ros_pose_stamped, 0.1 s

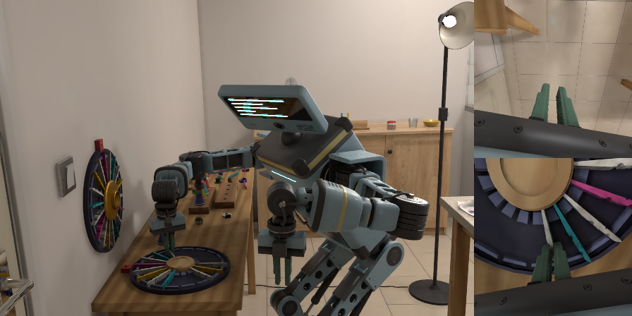R 600 -47 23, 0 0 -100, 100 3 0, 6. L 456 463 113, 1 -1 -100, -77 64 -1, 13. Base. Camera 990 1427 678, -39 -89 -23, -91 41 -5
right_pose: {position: {x: 0.5996, y: -0.0472, z: 0.0226}, orientation: {x: 0.697, y: 0.717, z: 0.000, w: 0.000}}
right_gripper: {position: 0.0061}
left_pose: {position: {x: 0.4565, y: 0.4634, z: 0.1130}, orientation: {x: -0.423, y: 0.906, z: -0.005, w: 0.002}}
left_gripper: {position: 0.0131}
base: {forward: 0.0000, left: 0.0000, turn_left: 0.000}

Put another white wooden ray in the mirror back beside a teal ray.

right_pose: {position: {x: 0.5997, y: -0.0475, z: 0.0225}, orientation: {x: 0.697, y: 0.717, z: 0.000, w: 0.000}}
right_gripper: {position: 0.0161}
left_pose: {position: {x: 0.4565, y: 0.4633, z: 0.1130}, orientation: {x: -0.423, y: 0.906, z: -0.005, w: 0.001}}
base: {forward: -0.0001, left: 0.0000, turn_left: 0.000}
